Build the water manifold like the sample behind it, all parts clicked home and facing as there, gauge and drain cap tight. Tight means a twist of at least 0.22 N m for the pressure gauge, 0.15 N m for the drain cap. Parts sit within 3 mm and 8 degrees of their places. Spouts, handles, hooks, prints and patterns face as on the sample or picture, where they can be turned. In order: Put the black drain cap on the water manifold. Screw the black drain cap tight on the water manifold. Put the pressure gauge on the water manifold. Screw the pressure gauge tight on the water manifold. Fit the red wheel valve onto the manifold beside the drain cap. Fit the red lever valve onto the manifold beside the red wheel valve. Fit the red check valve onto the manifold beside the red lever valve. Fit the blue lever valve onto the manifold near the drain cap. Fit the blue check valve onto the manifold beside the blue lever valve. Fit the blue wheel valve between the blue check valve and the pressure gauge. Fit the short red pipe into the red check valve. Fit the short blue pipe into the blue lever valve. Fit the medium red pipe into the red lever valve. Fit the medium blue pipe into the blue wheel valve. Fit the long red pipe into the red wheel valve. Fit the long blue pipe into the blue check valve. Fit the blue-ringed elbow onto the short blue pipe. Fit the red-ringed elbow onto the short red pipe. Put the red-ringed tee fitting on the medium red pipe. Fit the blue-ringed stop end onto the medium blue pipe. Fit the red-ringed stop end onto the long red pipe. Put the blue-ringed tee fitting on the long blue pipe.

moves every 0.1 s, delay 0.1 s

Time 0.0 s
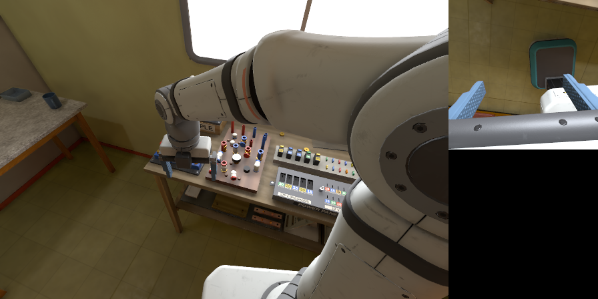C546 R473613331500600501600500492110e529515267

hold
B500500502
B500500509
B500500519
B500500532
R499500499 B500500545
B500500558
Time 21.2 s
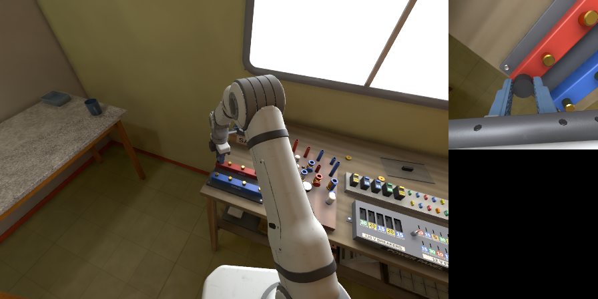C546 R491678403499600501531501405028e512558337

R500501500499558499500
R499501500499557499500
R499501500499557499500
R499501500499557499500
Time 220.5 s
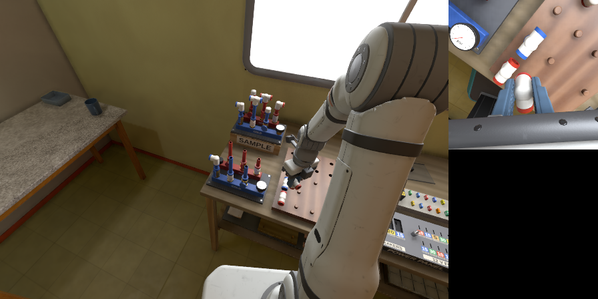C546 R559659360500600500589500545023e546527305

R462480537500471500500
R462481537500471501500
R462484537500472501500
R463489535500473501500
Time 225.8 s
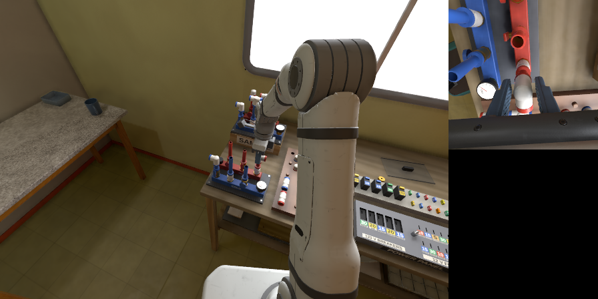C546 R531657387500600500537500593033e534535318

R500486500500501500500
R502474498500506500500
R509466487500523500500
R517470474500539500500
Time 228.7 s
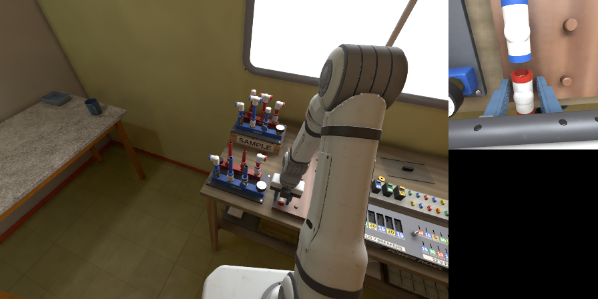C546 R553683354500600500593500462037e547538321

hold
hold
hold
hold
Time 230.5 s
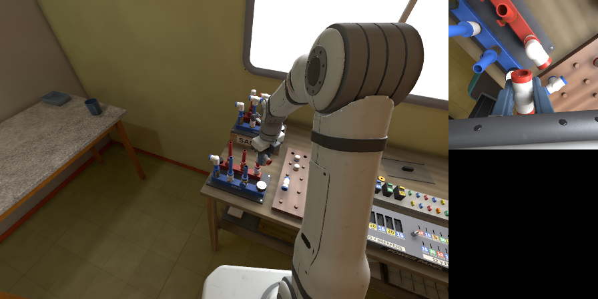C546 R531647377501600500579500561023e534527307

R465492538500466501500
R474505528500474501500
R485514515501483500500
R495513506501492500500
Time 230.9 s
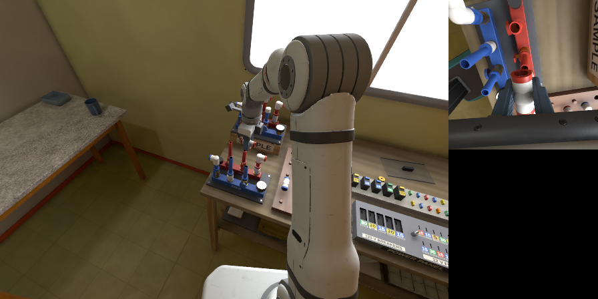C546 R518644391500600499544501590023e528533315

hold
hold
hold
hold
hold
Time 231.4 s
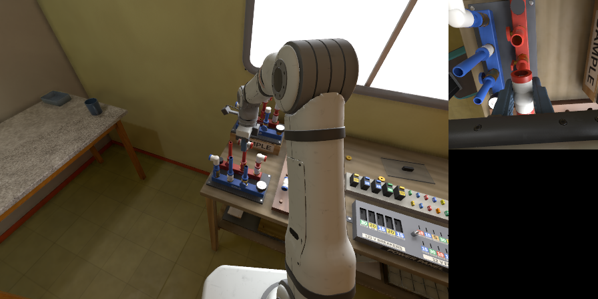C546 R516647393500600500538500593023e527535318

R500501499
R500504498
R500507498
R500508499
R500507500
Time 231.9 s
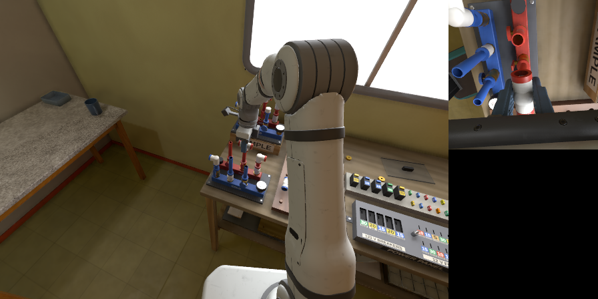C546 R516649392500600500538500593023e527535318

R500507500
R500507500
R500507500
R500507500
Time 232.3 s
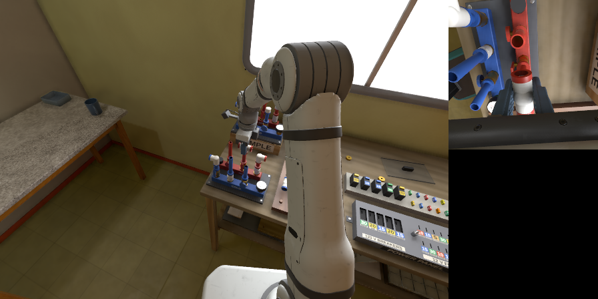C546 R516652392500600500538500593023e527536319

R500507500
R500507500
R500510500
R500513500
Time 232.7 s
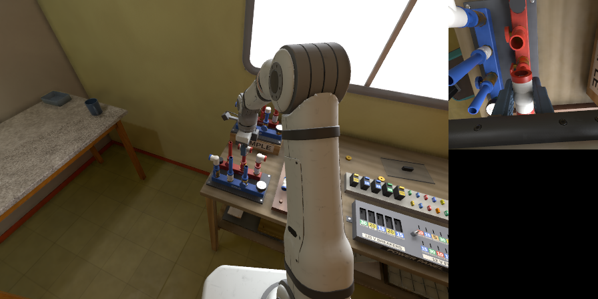C546 R516653393501600500538499593023e527537321

R500515500
R500517500
R500518500
R500519500
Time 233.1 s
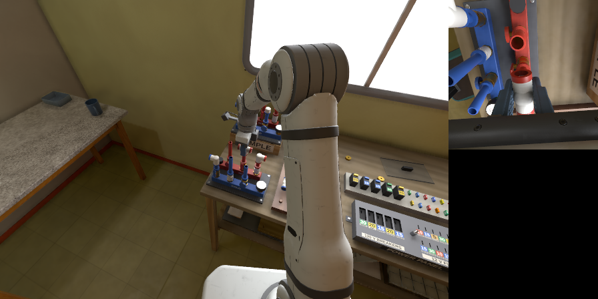C546 R516654394501600501538499593023e527537322

hold
R500520500
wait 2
R500512500
R500504500
R500501500
R500498500
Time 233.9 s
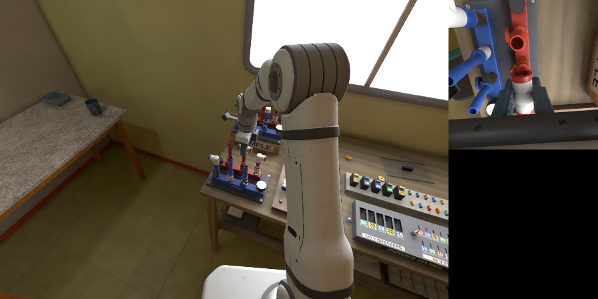C546 R516653393501600500538499593023e527537321

hold
hold
R500497500500500501510
hold
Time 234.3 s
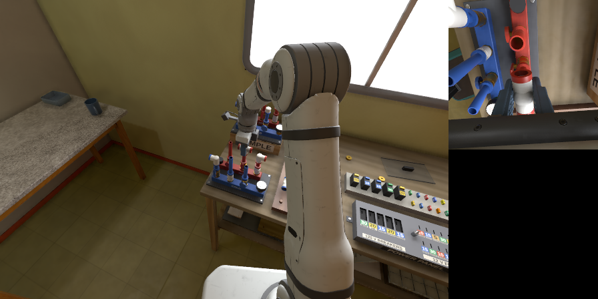C546 R516653392501600500538500593023e527537320

hold
R500500499
R500499499
R500490499
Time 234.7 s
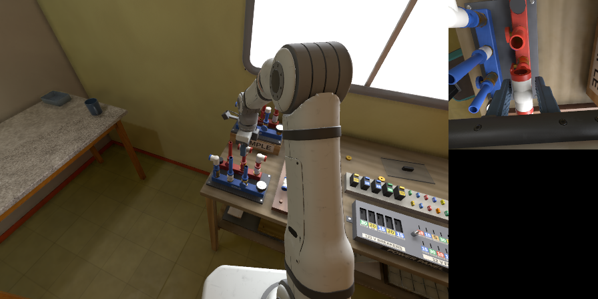C546 R516653393500600500538500593033e527537320

R501478500500501500504
R506464502500505500500
R515457504500510500500
R531470508500515500500
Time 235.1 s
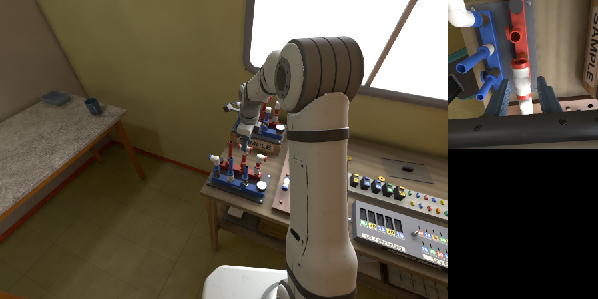C546 R518642393500600500542500591037e528534316

R545491512500517500500
R553511514499517500500
R553518515500517500500
R553521513500518499500
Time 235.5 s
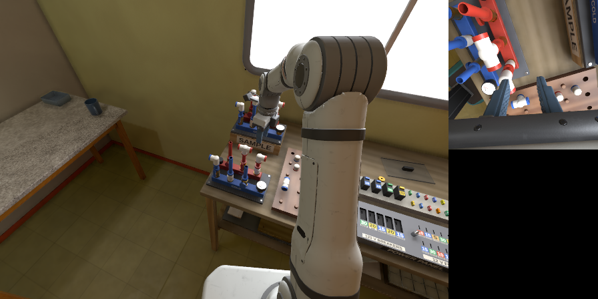C546 R536640398499600500561501579037e535533316

R552521514500518499500
R553522514500517500500
R552522514500517500500
R552522513500517499500
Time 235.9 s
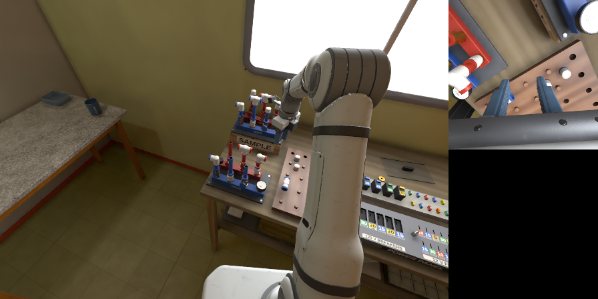C546 R557648403499600500579501562037e545540324

R550524513500517499500
R547529513501517499500
R543532512501517500500
R530530508500513500500
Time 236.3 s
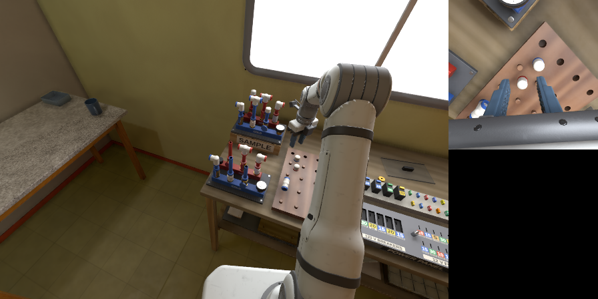C546 R576659409500600500591500541037e555549331

R517526504500509500500
R506515502
R501505500
hold
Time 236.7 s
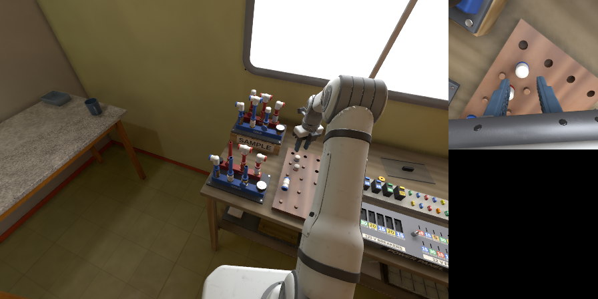C546 R583667411500600500595501531037e561557336

hold
hold
R499508500
R499517499
R499529499
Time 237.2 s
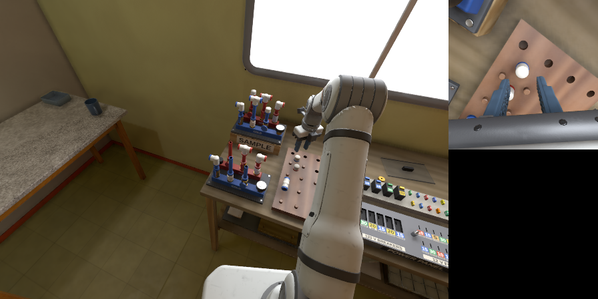C546 R583668411500600500595500531037e560558337

R499533499
R499530499
R499522500
R500511500
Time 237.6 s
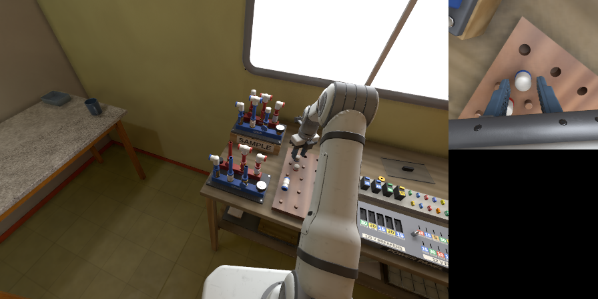C546 R582680410500600500595500531037e561564340

R500504500
hold
R500500500500500500463
hold
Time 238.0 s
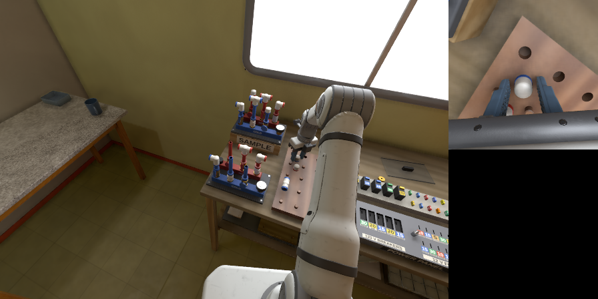C546 R582683410500600500595500531037e562566341

hold
hold
hold
hold
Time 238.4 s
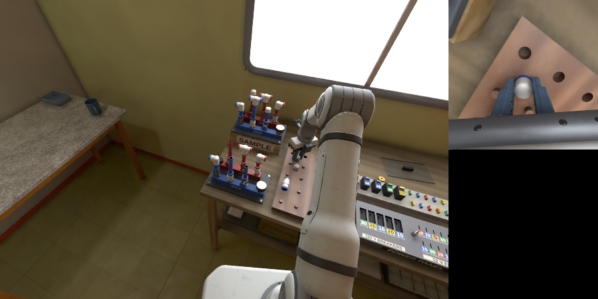C546 R583683410500600500595500531023e562566341

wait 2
R500491500
R499481499500501499500
R493467496500503499500
R485460491500506500500
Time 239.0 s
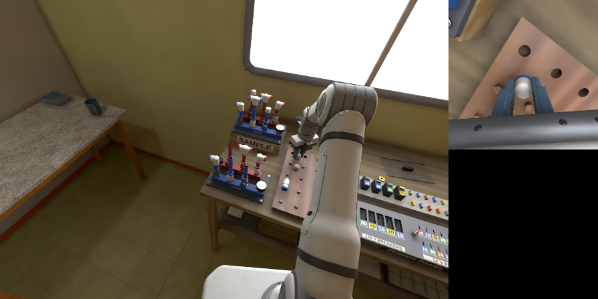C546 R582679410500600500595500530023e561564340

R475458485500507500500
R468462480500508500500
R461467478500508500500
R459470476499508500500
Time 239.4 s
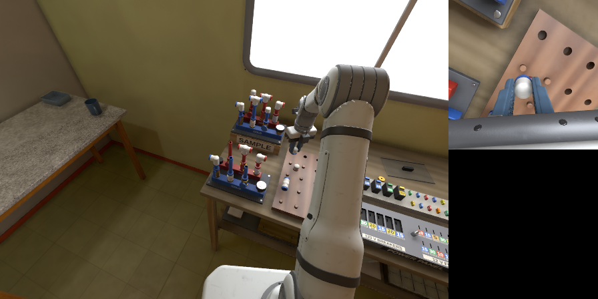C546 R572663404501600501598499520023e555550332

R457473475499507501500
R457475475499507501500
R456477474500508500500
R456478474500508500500
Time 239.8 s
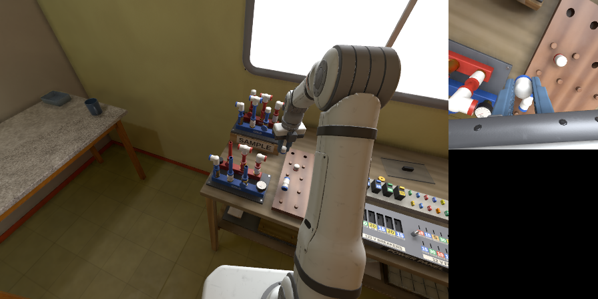C546 R555652394500600500600500510023e546538322

R455478474500508500500
R455479474499508501500
R454482473499508500500
R454486473500508500500
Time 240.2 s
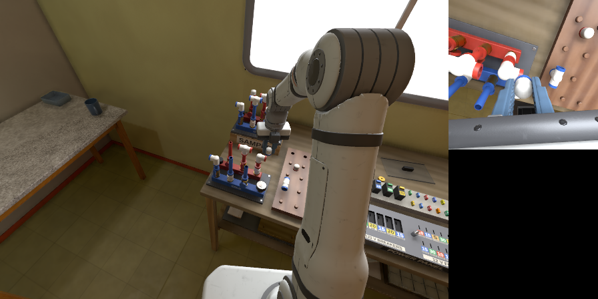C546 R536644383500600500600500498023e537530310

R454494473500507500500
R457503475500507501500
R470514483499506501500
R485519492
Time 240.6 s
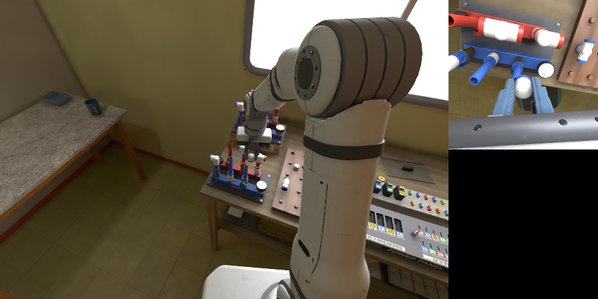C546 R519642373501600500599500488023e530525302

R496515498
hold
R500500499
hold
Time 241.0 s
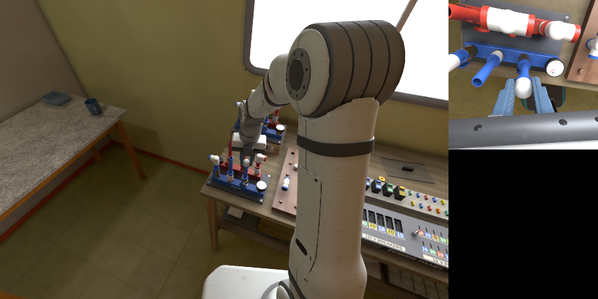C546 R516647372500600500599500486023e528526304

hold
R500502500
R501504499
R501507499
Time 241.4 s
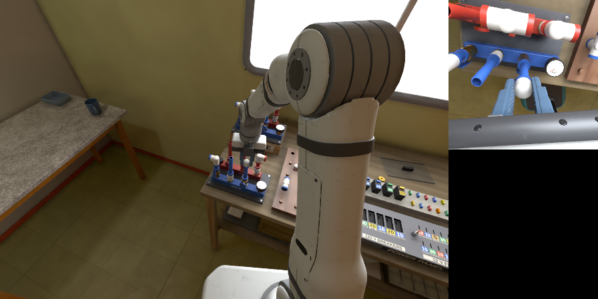C546 R516648372500600500599500486023e528526304

R501507500
R500507500
R500507500
R500507500
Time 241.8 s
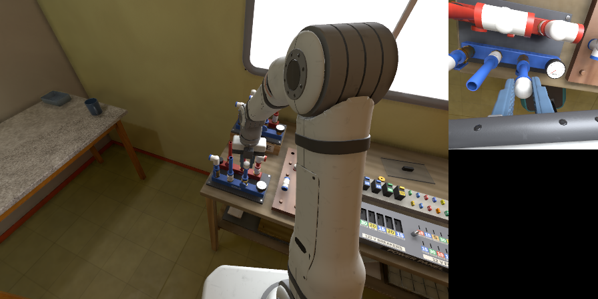C546 R517650372500600500599500486023e528527306

R500507500
R500507500
R500507500
R500507500
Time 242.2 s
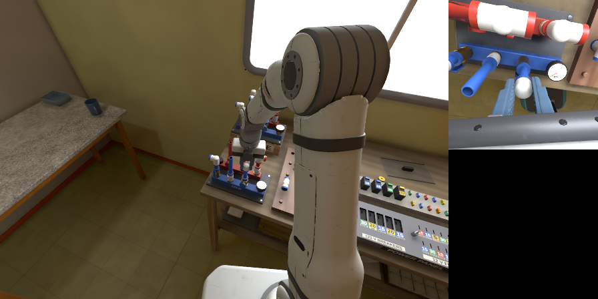C546 R517653372500600500599500487023e528528308

R500510500500501500500
R500513500
R500514499
R500515499
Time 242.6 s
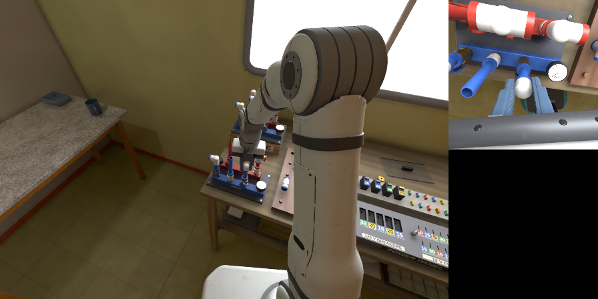C546 R517654373500600500599500486023e528529309

R500517499
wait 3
R500518499
hold
hold
R500510499
R500504499
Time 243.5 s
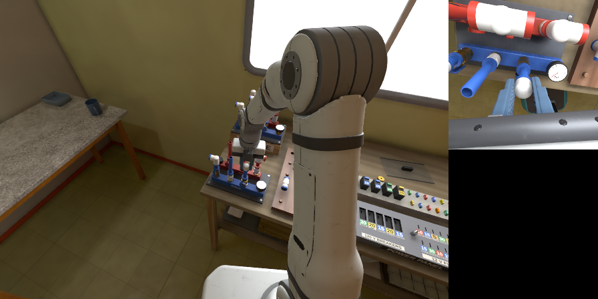C546 R517654373500600500599500486023e528529309

R500500499
R500498499
hold
hold
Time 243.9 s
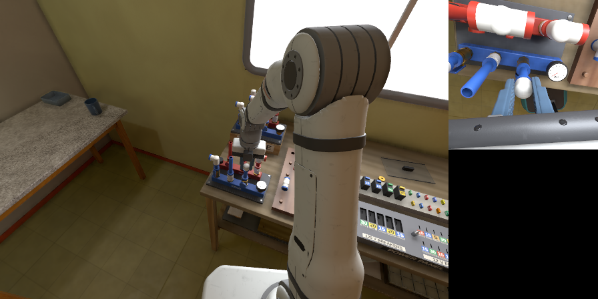C546 R517653372500600500599500486023e528528307

R500499499
hold
hold
hold
R500500499500500500510
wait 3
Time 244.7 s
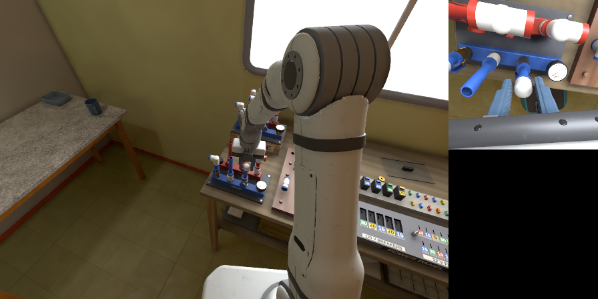C546 R517653372500600500599500486033e528528307

R500499500500500500504
R500490500500499500500
R502479501500497500500
R514472506500491500500
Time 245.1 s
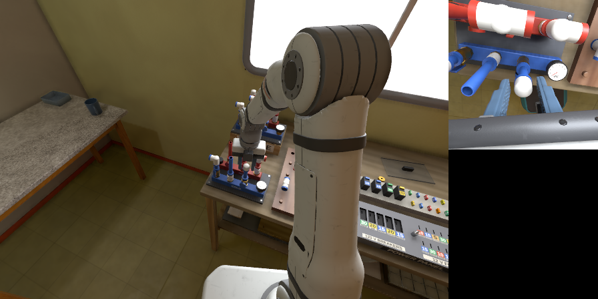C546 R517652371500600500599500486037e528528306

R530472512500483500500
R544484517500478500500
R551498520500477500500
R553510521500477500500
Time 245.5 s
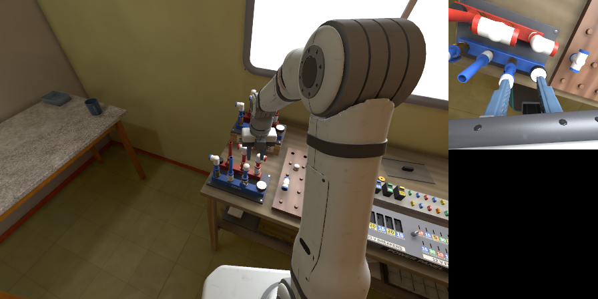C546 R527642376500600500600500506037e533525303

R553515522500477500500
R553518521500477499500
R552519521500477499500
R551520520500477500500
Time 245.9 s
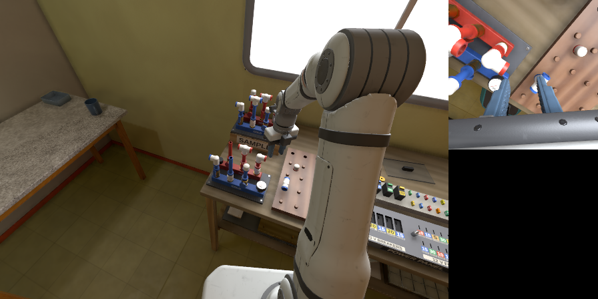C546 R548647384500600500593500537037e541531312

R551522520501477500500
R549526519501477500500
R545530518501477499500
R533531513500481499500
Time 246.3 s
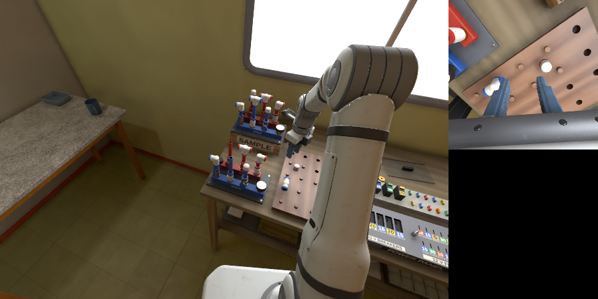C546 R569656392499600500576500565037e552539322

R520528508500487500500
R508518503501493500500
hold
hold
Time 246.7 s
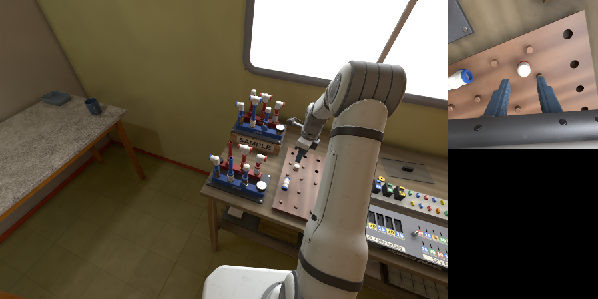C546 R578667396499600500562500578037e558547329

hold
R499500500
hold
hold
R500506500
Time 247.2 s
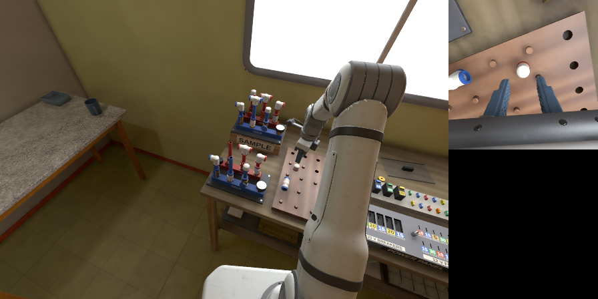C546 R578667396500600501562500579037e558547329

R500515500
R500526500499500500500
R500533500
R500532500
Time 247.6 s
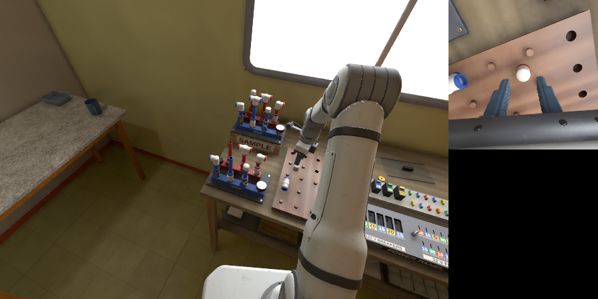C546 R578673396500600500562500579037e559550331

R500525500
R500513500
hold
hold
